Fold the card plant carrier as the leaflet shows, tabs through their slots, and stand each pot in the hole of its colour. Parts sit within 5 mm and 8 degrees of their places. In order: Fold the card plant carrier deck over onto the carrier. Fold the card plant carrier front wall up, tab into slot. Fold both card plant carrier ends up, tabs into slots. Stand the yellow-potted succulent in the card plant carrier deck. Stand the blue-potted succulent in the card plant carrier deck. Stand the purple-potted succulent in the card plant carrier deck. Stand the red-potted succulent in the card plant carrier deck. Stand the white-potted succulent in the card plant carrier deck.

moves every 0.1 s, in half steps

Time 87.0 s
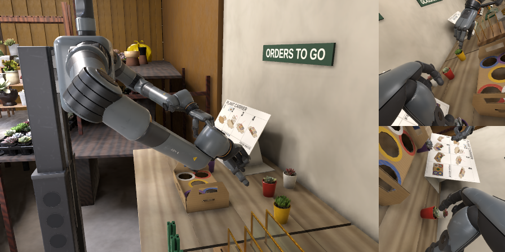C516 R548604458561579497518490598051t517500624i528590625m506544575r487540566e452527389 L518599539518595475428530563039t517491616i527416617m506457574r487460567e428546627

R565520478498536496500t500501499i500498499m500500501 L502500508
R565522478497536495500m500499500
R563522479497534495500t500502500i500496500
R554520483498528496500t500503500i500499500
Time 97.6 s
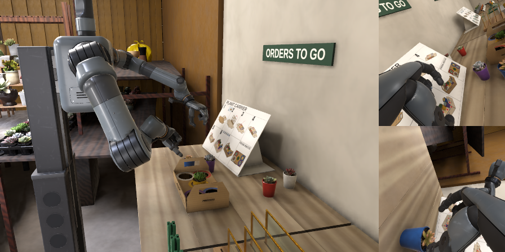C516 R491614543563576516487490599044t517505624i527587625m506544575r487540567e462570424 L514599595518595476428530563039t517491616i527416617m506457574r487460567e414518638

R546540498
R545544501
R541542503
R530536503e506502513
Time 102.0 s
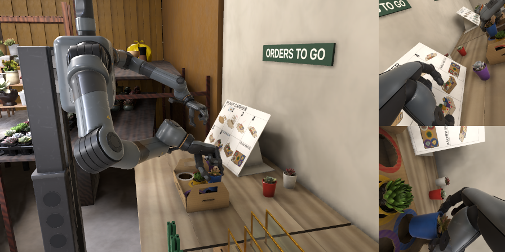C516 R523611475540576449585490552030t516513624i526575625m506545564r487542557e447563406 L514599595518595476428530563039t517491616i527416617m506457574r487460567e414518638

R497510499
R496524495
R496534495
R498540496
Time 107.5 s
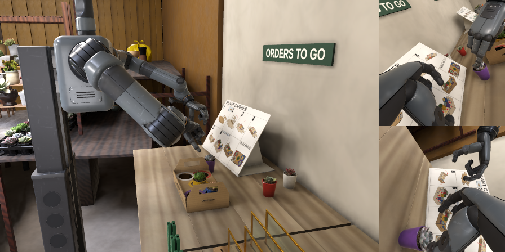C516 R514609545557582496521489597041t517507624i527585625m506544575r487540566e484557435 L514600595518595476428530563039t517491616i527416617m506457574r487460567e414518638

R510514498t500498500i500503500
R520530495500498500500
R528542494t500498500
R533548491
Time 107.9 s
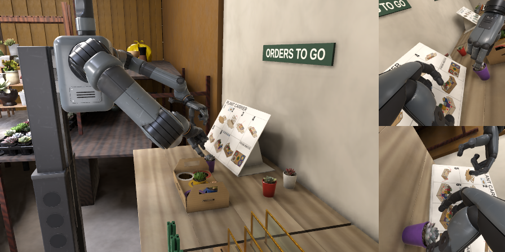C516 R517614544557582497521490597044t517505624i527588625m506544575r487540566e483558435 L514600595518595476428530563039t517491616i527416617m506457574r487460567e414518638

R533548491
R530546493e496506506
R524536495
R519526498
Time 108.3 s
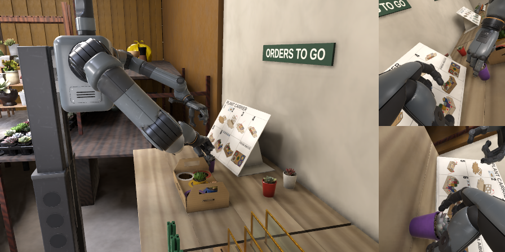C516 R524625542557582497520490597045t517505624i527588625m506544575r487540566e482560436 L514600595518595476428530563039t517491616i527416617m506457574r487460567e414518638

R508514498
hold
Rm500500502
hold
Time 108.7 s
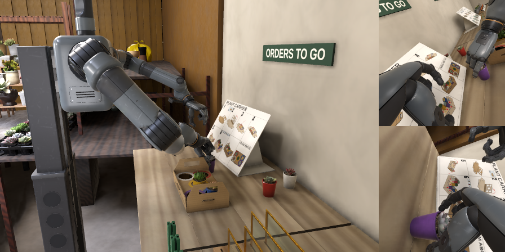C516 R525625543557582497520489597045t517505624i527588625m506544573r487540566e481560437 L514599595518595476428530563039t517491616i527416617m506457574r487460567e414518638

Rt500501500i500497500
Rt500507500i499492500
Rt500510500i499488500
Rt500510500i499488500
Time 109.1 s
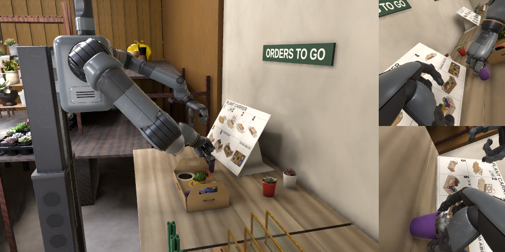C516 R525625543557582497520489597033t517512624i526578625m506544573r487540566e481560437 L514600595518595476428530563039t517491616i527416617m506457574r487460567e414518638

Rt500509500i500495500
Rt500498500
Rt500503500i499494499m500499500r500500499
Rt501508499i499489498m500500497r500500497
R505502497t501510499i499489498m500500497
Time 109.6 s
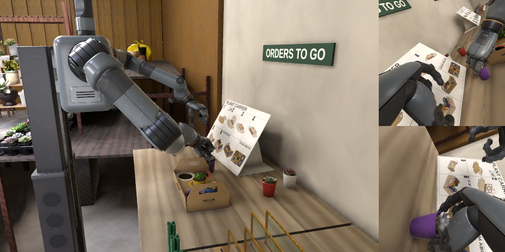C516 R525625543557582497520489597031t517512624i526576625m506544572r487540565e481560437 L514600595518595476428530563039t517491616i527416617m506457574r487460567e414518638

R517482499t501513499i499488498m500500497r500500497
R533456500i499487498m500500497r500500497
R547430500500502500500m500500497r500500497
R552414493500504500500i499488498m500500497r500500497
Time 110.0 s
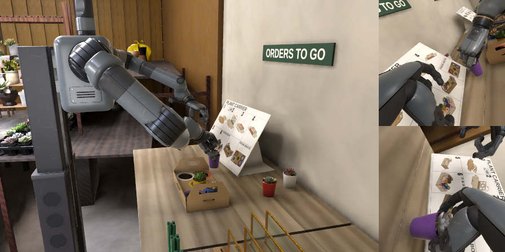C516 R531617542557582496521490597030t516513624i526575625m506544568r487540561e486555436 L514600595518595476428530563039t517491616i527416617m506457574r487460567e414518638

R551408482500506500500
R547410469500508500500m500500497r500501497e529438473
R541414452500510500500e520436462
R531422439500512500500
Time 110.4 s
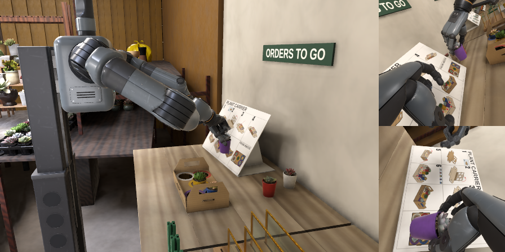C516 R542598536557582493527489596030t516513624i526575625m506544565r487541558e491542430 L514600595518595475428530563039t517491616i527416617m506457574r487460567e414518638

R520432424500512500500t503513499m500501499r500501499
R508440414500512500500
R495456405498512501500
R485470401498510501500e457452423
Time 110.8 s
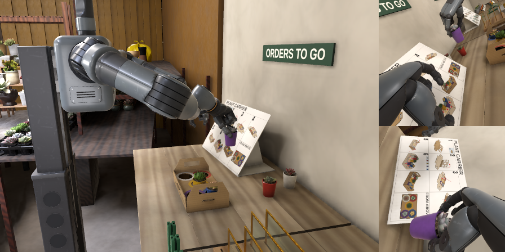C516 R544585517556582488535490593031t517513624i526575625m506545564r487542557e487532415 L514600595518595475428530563039t517491616i527416617m506457574r487460567e414518638

R473484400500510500500e446454424
R465496402500510500500
R457510403500510500500
R450520408500510500500
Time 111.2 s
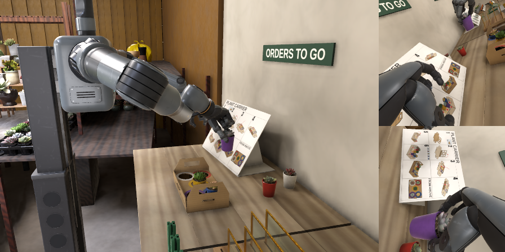C516 R536583496555582485541489590031t517513624i526575625m506545564r487542557e473523399 L514600595518595475428530563039t517491616i527416617m506457574r487460567e414518638

R445532415498510501500
R440542424498510501500
R435552433501508502500
R434560440501508502500e455484479
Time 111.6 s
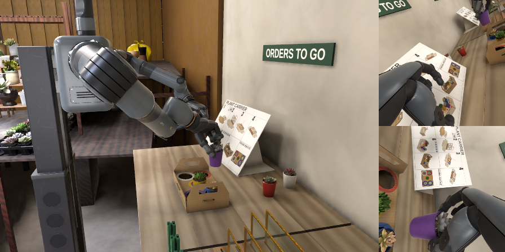C516 R523592479554582481547489587031t517513624i526575625m506545564r487542557e459517390 L514600595518595475428530563039t517491616i527416617m506457574r487460567e414518638

R432566450498506501500
R433568461
R442562474
R456550485
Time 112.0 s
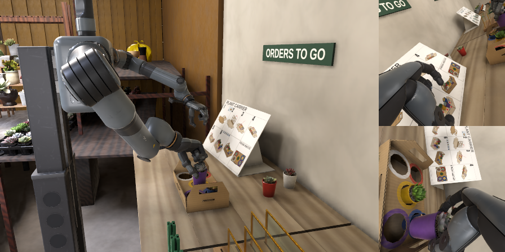C516 R509606470553582480549489586031t517513624i526575625m506545564r487542557e452519388 L514600595518595476428530563039t517491616i527416617m506457574r487460567e414518638

R476528491
hold
R500500500
hold
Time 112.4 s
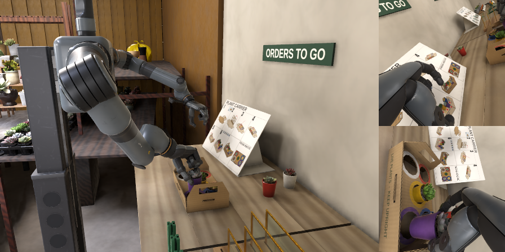C516 R506610469553582480549490586031t517513624i526575625m506545564r487542557e451521388 L514600595518595476428530563039t517491616i527416617m506457574r487460567e414518638

R501500502
R506512508
R512528512
R509538509t501512499r500501499
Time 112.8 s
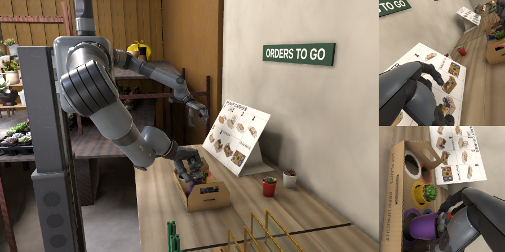C516 R507613471553582479549490586031t517513624i526575625m506545564r487542557e452525389 L514599595518595476428530563039t517491616i527416617m506457574r487460567e414518638

R504544503
R500546500
R497542499
R498532501
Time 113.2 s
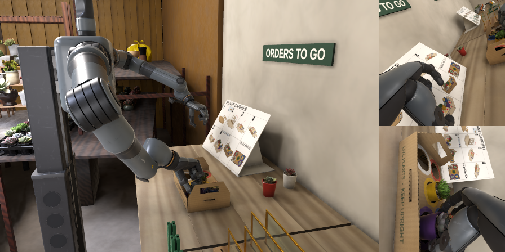C516 R508621471553582479549490586031t516513624i526575625m506545564r486543556e452533390 L514600595518595476428530563039t517491616i527416617m506457574r487460567e414518638

R500520500e505512506
R500510500
hold
hold
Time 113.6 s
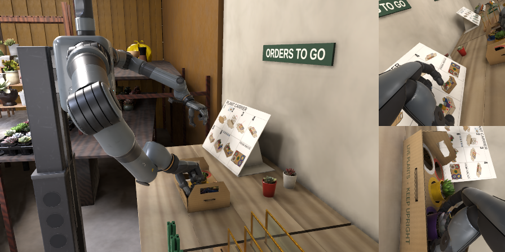C516 R508625471553582479550490586031t514513624i526574625m506545564r486543556e452535391 L514600595518595476428530563039t517491616i527416617m506457574r487460567e414518638

Rt505512499
Rt503509499i499492499
Rt501503500i500497500
Rt500499500i500501500
Ri500501500
Rt500498500i500502500
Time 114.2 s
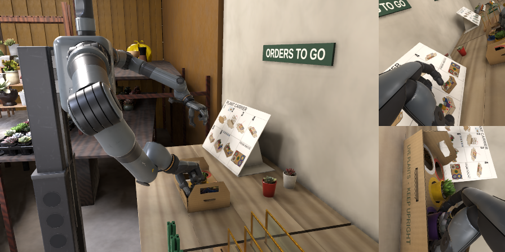C516 R508625471553582479549490586032t514512623i526576625m506545564r486543556e452535391 L514600595518595476428530563039t517491616i527416617m506457574r487460567e414518638

Rt500497500i500503500
Rt501495500i501507500m500500502r500499502
Rt503495500i501508500m500499505r500499505
Rt504495500i501507500m500500506r500499505
Ri500502500m500500506r500499505
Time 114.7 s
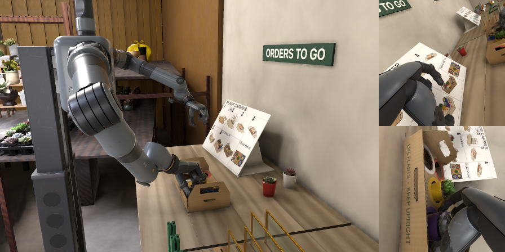C516 R508625471553582479549490586039t514509623i527584625m506544568r487542560e452535391 L514600595518595476428530563039t517491616i527416617m506457574r487460567e414518638

R498498496t505496500i500499500m500500506r500499505
R498478496m500499505r500499505
R503454496503502501500m500499506
R511442499506508504500t500500501m500500503
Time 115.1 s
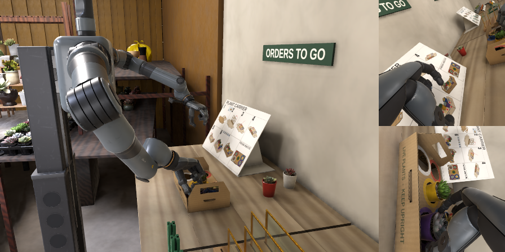C516 R508620471553583480550489586041t520506623i527583625m506543575r487541566e452531390 L514600595518595476428530563039t517491616i527416617m506457574r487460567e414518638

R521444501511514506500m500500501
R532462503519520507500t498501500
R543480502522524509500t498503500m500500499
R547490502523524511500t498503499
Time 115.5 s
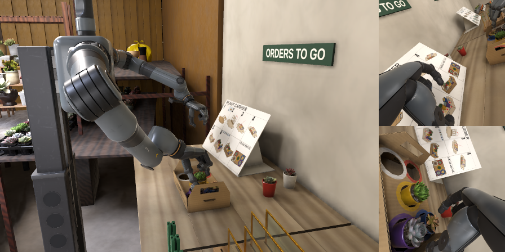C516 R514612471545588484562482576040t518507624i527583625m506543576r487541566e453526389 L514600595518595476428530563039t517491616i527416617m506457574r487460567e414518638

R547492502524524509500
R546494503524526509500e514508507
R543494502523526511500e515508508
R546494503523526511500
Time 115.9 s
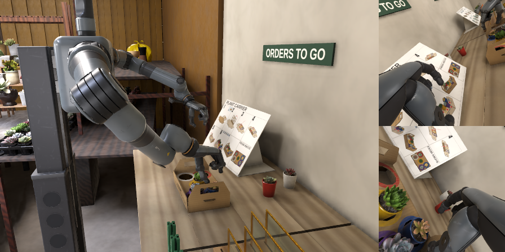C516 R524610472536593492577475559038t517509623i527583625m506544575r487541566e456528391 L514599595518595476428530563039t517491616i527416617m506457574r487460567e414518638

R546496503522526509500
R547496500522526509500
R547496500524524509500
R545496501524524509500
